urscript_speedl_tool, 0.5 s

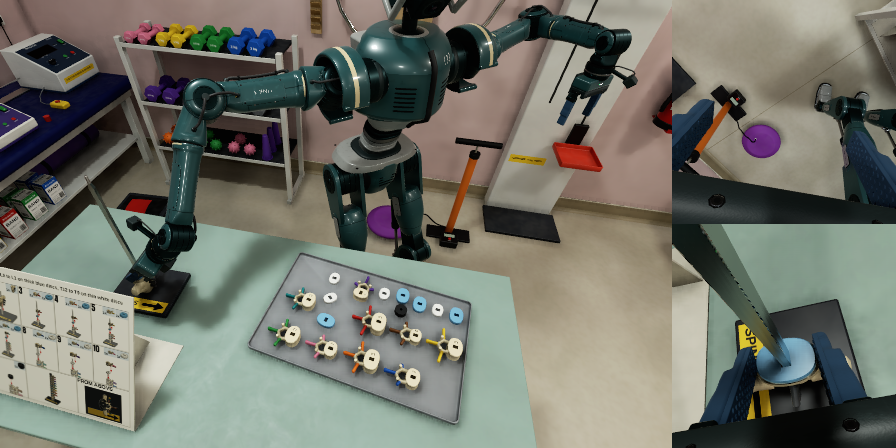R -478 740 577, -70 70 12, 18 0 98, 47. L 732 527 1015, 0 100 -1, -87 0 -49, 110. Base. Camera 840, 2 70 71, 100 -2 0

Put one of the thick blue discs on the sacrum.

speedl(in_tool([0.000, 0.000, -0.002, -0.01, 0.01, 0.00]), a=5) # right
rq_move(118) # right
speedl(in_tool([0.000, 0.000, 0.000, 0.00, 0.00, 0.00]), a=5) # left
rq_move(0) # left
set_base([0.000, 0.000, 0.000])
